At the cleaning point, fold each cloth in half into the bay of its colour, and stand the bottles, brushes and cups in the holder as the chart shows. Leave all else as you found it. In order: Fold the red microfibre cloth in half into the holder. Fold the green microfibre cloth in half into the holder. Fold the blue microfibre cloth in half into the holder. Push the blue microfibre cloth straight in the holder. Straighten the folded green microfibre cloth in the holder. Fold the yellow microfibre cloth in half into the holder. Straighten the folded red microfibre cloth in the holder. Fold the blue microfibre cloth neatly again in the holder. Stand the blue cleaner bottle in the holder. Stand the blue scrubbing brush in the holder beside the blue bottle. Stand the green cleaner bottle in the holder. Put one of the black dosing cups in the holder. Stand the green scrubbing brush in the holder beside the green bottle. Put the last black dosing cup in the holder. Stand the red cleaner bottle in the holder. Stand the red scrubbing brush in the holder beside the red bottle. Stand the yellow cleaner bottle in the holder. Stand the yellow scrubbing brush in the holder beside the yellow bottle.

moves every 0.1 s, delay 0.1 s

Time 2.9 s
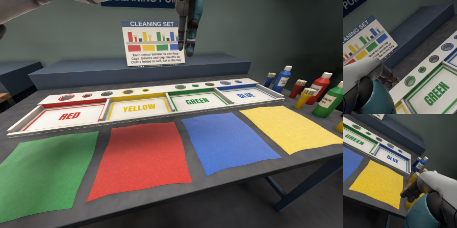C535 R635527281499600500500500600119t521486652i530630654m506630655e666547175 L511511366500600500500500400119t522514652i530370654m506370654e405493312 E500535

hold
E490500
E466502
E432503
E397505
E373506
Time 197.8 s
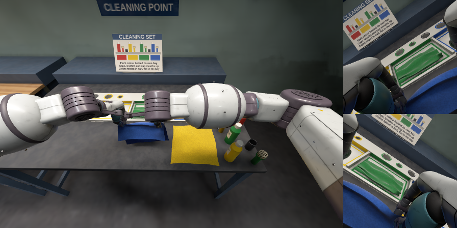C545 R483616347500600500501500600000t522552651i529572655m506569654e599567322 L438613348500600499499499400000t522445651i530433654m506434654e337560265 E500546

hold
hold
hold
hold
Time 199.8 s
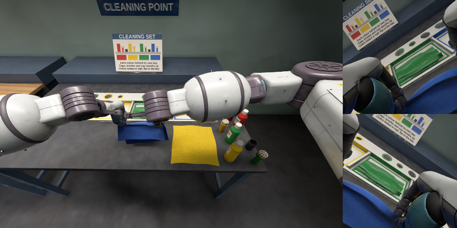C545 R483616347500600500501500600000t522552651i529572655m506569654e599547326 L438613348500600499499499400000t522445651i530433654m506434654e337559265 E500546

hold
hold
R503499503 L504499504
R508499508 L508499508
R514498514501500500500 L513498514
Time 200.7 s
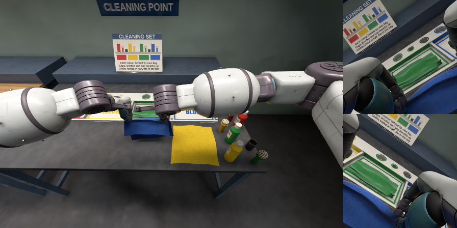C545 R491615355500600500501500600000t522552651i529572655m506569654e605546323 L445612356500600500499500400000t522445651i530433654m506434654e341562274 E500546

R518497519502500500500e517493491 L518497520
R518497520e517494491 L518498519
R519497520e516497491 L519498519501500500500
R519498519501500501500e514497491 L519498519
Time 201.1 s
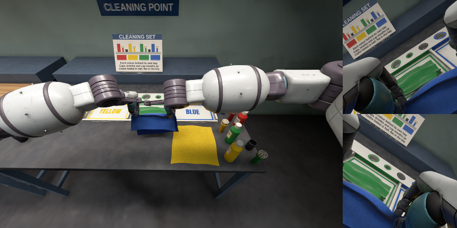C545 R498614363500600502501498600000t522552651i529572655m506569654e612544319 L452611364500600501499501400000t522445651i530433654m506434654e348565283 E500546

R519497520502500501500e515498490 L519497520502500500500
R518497519e514498491 L518497519
R518498519501500500500e512498492 L518498518502500500500
R518497519 L518498519
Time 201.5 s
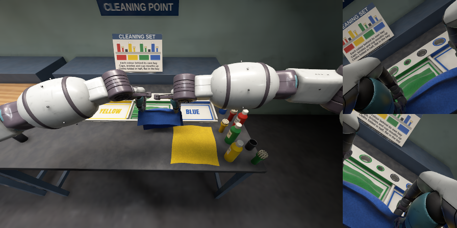C545 R506613370500600504501496600000t522552651i529572655m506569654e618543316 L460610371500600503499503400000t522445651i530433654m506434654e355567292 E500546

R519497520502500500500 L518497519
R519498519 L518498519501500500500
R518498519 L519497519502500500500
R519497520501501500500 L519498519
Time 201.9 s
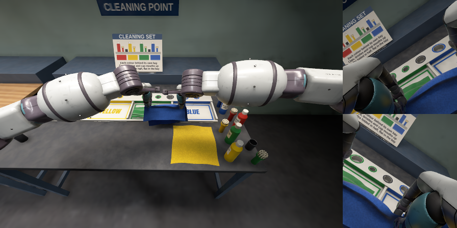C545 R513612378500600505501495600000t522552651i529572655m506569654e622542312 L467609379500600504499504400000t522445651i530433654m506434654e362568299 E500546

R518497520e510496493 L518498519502500500500
R518498519502500500500e509496493 L518498519
R518497519e509496493 L518498519
R519498519 L519498519502500500500
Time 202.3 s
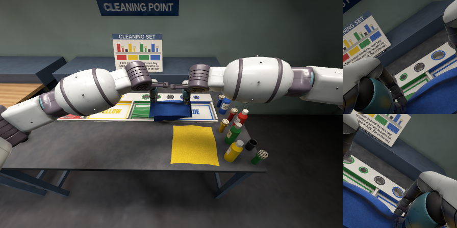C545 R520611386500600507501493600000t522552651i529572655m506569654e626541310 L475608387500600506499506400000t522445651i530433654m506434654e370570306 E500546

R519497520501500500500 L519498519
R518497520 L518497519e519498515
R518497519 L518496519501500500500e519496515
R519498519502500500500 L518497519502500500500
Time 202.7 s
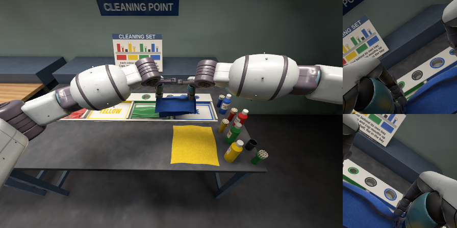C545 R528610394500600507501493600000t522552651i529572655m506569654e629541307 L482607395500600507499507400000t522445651i530433654m506434654e378570312 E500546

R518498519 L519498519
R518498520 L518498520502500500500
R517498521501500500500e502497498 L517497520
R516498521502500500500e502497498 L515498521502500500500
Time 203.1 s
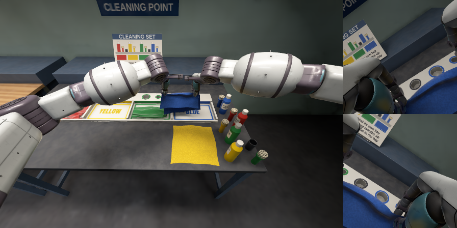C545 R535609402500600509501491600000t522552651i529572655m506569654e630541306 L490606403500600509499509400000t522445651i530433654m506434654e387569317 E500546

R514499522503500500500e501499499 L514499522503500500500
R513500522e499502501 L512501522503500500500
R512500523503501500500e498502502 L513500523503500499500
R512499524e498501502 L512500524503500499500
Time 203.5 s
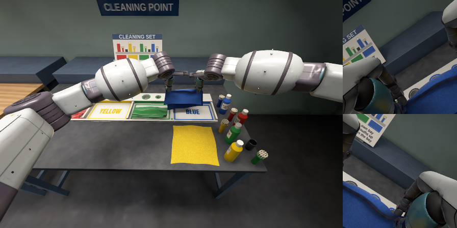C545 R541609411500599511501489599000t522552651i529572655m506569654e631540306 L495606412499599511499511401000t522445651i530433654m506434654e394569322 E500546

R511500524503500500500e497502503 L512500524503500500500
R511500524503500500500e496502503 L511500524503500500500
R511500523503500500500e496502503 L512500524503500500500
R512500524503500501500e496502503 L511500524503500500500
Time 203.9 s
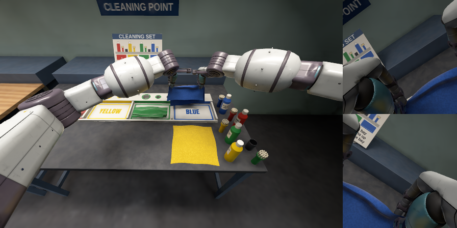C545 R546609421500599515501485599000t522552651i529572655m506569654e629541307 L500606421500599515499515401000t522445651i530433654m506434654e402569325 E500546

R512501524503500500500 L511501523503500500500
R512500524503500500500 L511500524503500500500
R511499524503500500500 L512500524503500500500
R512501523503500500500 L512501523503500500500e519497507
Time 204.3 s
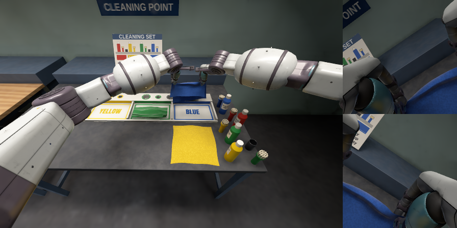C545 R551609431500598518501482598000t522552651i529572655m506569654e627542308 L505606431500598518499518402000t522445651i530433654m506433654e410568328 E500546

R511501523503500500500 L512500523503500500500e518496506
R511500524503500500500 L511500524503500500500e519497505
R511499524503500500500 L511499524503500499500e521498505
R511500524503500500500 L511500524504500499500e521498505
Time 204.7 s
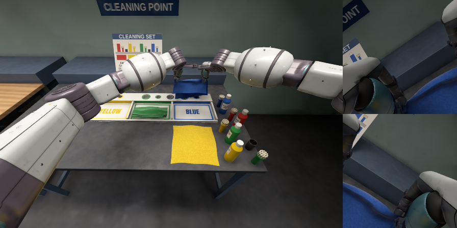C545 R554609439500598521501479598000t522552651i529572655m506569654e624543311 L509606440500598520499520402000t522445651i530433654m506433654e418566331 E500546

R510502524503500500500 L510501524
R508502525503500500500 L508503524503500500500
R506503525503500500500e486502510 L505505525503500500500
R502505525503500500500 L503506525503500500500
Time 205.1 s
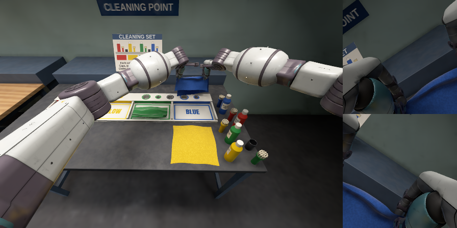C545 R559609450500597525501475597000t522552651i529572655m506569654e620544314 L513607451500597524499524403000t522445651i530433654m506433654e427566333 E500546

R501506525 L501507525503500500500
R500507524503500500500 L500508524503500500500
R501508524 L500510524503500500500
R500512520503500500500 L500512521503500500500
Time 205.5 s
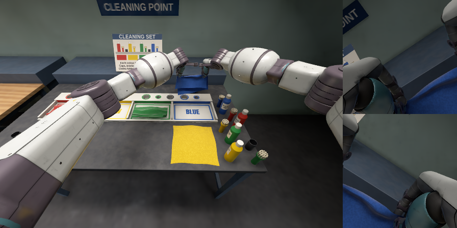C545 R559612460500596528501472596000t522552651i529572655m506569654e613546318 L514609461500596527499527404000t522445651i530433654m506433654e436565334 E500546

R500515517 L500515517
R500519511 L500520511e513504499
R499522508e487510505 L500523507e510506499
R500526505e490511504 L500526504e509509497
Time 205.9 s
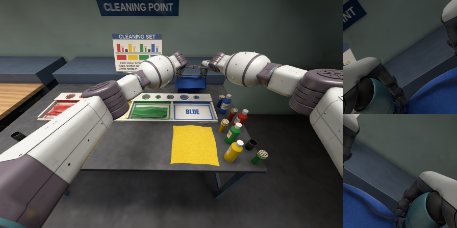C545 R559618467500596529501471596000t522552651i529572655m506569654e606550322 L514616467500596528499528404000t522445651i530433654m506433654e444566334 E500546

R500525504e490512503 L499526503501500500500e508511497
R500522502 L500522502e507509497
R500516501 L501516502
R501508501 L500509501
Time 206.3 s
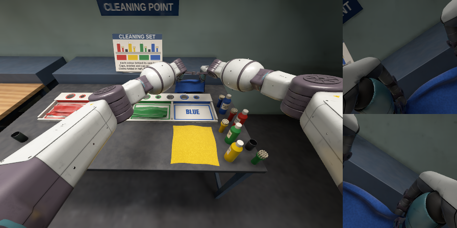C545 R559627468500596529501471596000t522552651i529572655m506569654e602555323 L514625468500596529499529404000t522445651i530433654m506433654e447570333 E500546

hold
hold
hold
hold
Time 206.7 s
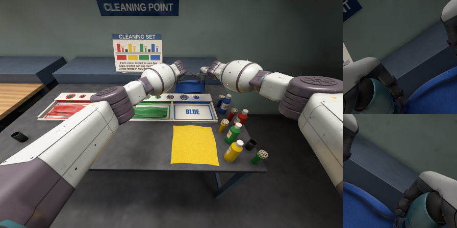C545 R560629468500596530501470596000t522552651i529572655m506569654e602556323 L514627469500596529499529404000t522445651i530433654m506433654e448571333 E500546

hold
hold
hold
hold
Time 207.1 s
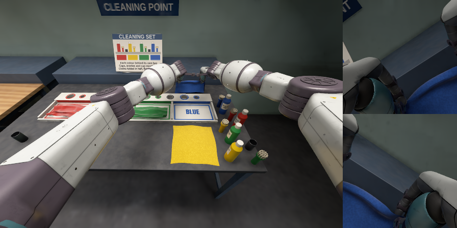C545 R560629468500596530501470596000t522552651i529572655m506569654e602556323 L514627469500596529499529404000t522445651i530433654m506433654e448571332 E500546

hold
hold
hold
hold
R500501496 L500500497
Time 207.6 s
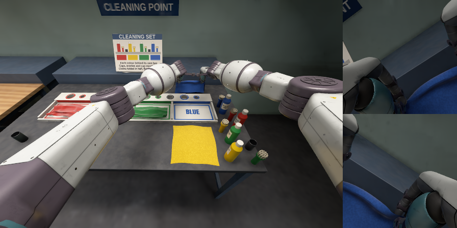C545 R560629468500596530501470596000t522552651i529572655m506569654e602556323 L514627469500596529499529404000t522445651i530433654m506433654e448571333 E500546

R500501493499500500500 L500501493499500500500
R500502489 L500502489
R500502486498500499500 L500502486498500500500
R499504484 L499503484
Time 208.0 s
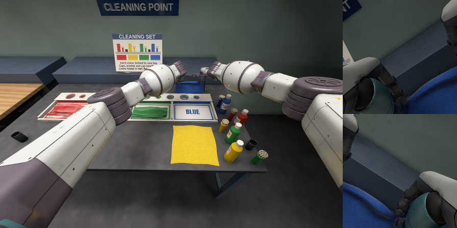C545 R560629465500596529501471596000t522552651i529572655m506569654e604556322 L514627466500596529499529404000t522445651i530433654m506433654e445572332 E500546

R499503484498500500500 L499503484498500499500
R500503484 L500503484498500499500
R500503484498500500500e512496494 L499503484498500500500
R500504484498500500500 L500503484498500500500
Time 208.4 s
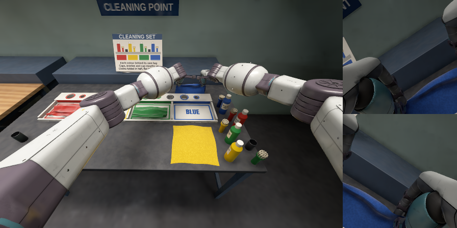C545 R559631458501596527501473596000t522552651i529572655m506569654e609557319 L513628459501596526499526404000t522445651i530433654m506433654e439574331 E500546

R500502485498500500500 L499503484498500500500e487501499
R499504485498500500500 L500503485498500500500
R500503485498500500500 L500504485498500500500
R500504485498500500500 L500505484498500500500
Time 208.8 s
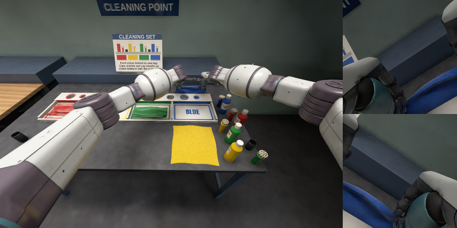C545 R559632452501597524501475597000t522552651i529572655m506569654e614556317 L513630453500597525499525403000t522445651i530433654m506433654e433576331 E500546

R500503486498500500500 L500505484498500500500
R500503486498500500500 L500503484498500500500
R500503486498500500500 L499503485498500500500
R499503485498500500500 L500503485498500500500
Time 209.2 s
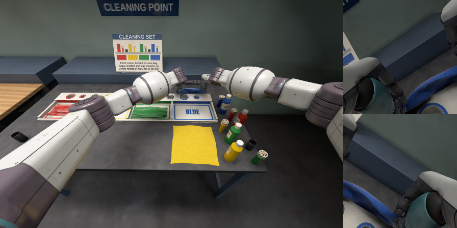C545 R559633447501597522501478597000t522552651i529572655m506569654e618556314 L513631447500597523499523403000t522445651i530433654m506433654e429578329 E500546

R500503486e509496495 L501504484498500500500
R500503486498500501500 L500505484498500500500e490501498
R500503486 L499505484498500500500
R500503486498500500500 L500503485498500500500
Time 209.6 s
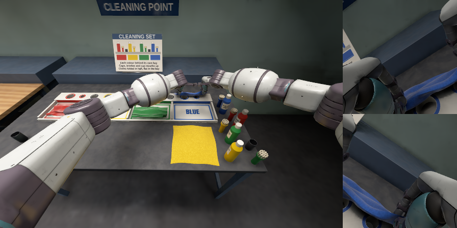C545 R559635440500598520501480598000t522552651i529572655m506569654e621555312 L513633439500598520499520402000t522445651i530433654m506434654e424580328 E500546

R500505485 L501506484
R500505485498500500500 L500506484498500500500
R500504486498500500500 L499505485498500500500
R500504486498500500500 L500504485498500500500
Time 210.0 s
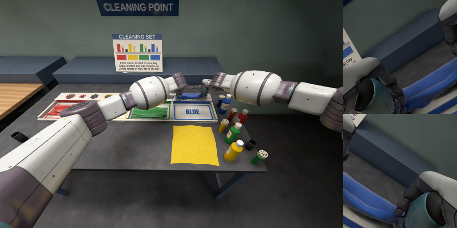C545 R559637434500598518501482598000t522552651i529572655m506569654e625555309 L513635433500598518499518402000t522445651i530433654m506434654e421581326 E500546

R500504486 L500505484498500500500
R500505486498500500500 L500505484498500500500
R500504486 L500505485498500500500e493501498
R500504488 L500504488
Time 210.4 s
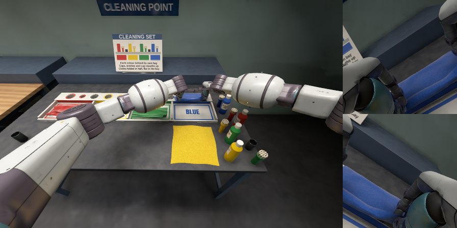C545 R559638429501599516501484599000t522552651i529572655m506569654e627556307 L513637427501599516499516401000t522445651i530433654m506434654e418584325 E500546

R500503491499500500500 L500503491
L501502495499500500500
hold
hold
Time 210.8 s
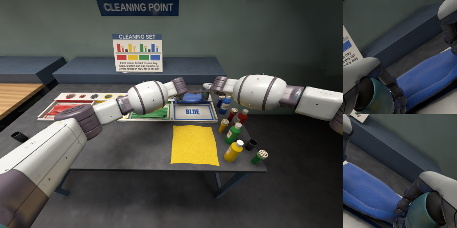C545 R559639426501599515501485599000t522552651i529572655m506569654e629556305 L513638424501599515499515401000t522445651i530433654m506434654e416584324 E500546

L500500500
hold
R500500498 L500500498
R500502497 L500502496
R501504494 L500504494
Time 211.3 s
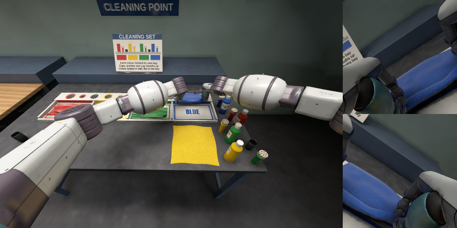C545 R559639425501599515501485599000t522552651i529572655m506569654e629556305 L513638423501599515499515401000t522445651i530433654m506434654e416584324 E500546

R501505492e505500496 L500505491
R501505490501500500500e506500495 L500506489
R501505489 L500507488501501501500
R501506489 L500506489
